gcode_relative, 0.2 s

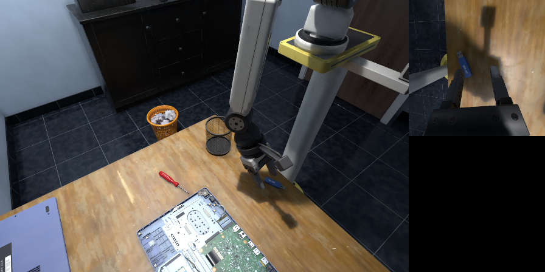R 421 156 61, -19 45 -87, 98 14 -14, 40. Camera 722 338 551, -38 -58 -72, -83 56 -2

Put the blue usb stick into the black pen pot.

G91 G1 X-11.9 Y-3.2 Z-0.5 A5.3 B-1.3 C5.6 S40.0
